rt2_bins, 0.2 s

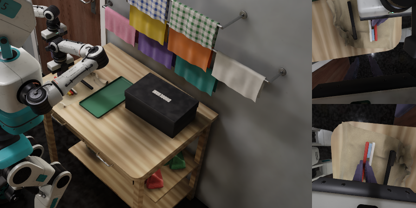R 350 41 27, 0 0 -100, 100 -6 0, 10. L 425 182 109, 1 0 -100, -100 1 -1, 39. Base. Camera -542 -1353 1480, 55 46 -70, 69 -72 7

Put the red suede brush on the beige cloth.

0 128 128 122 128 128 128 255 128 128 128 128 128 128 178 128 128 128
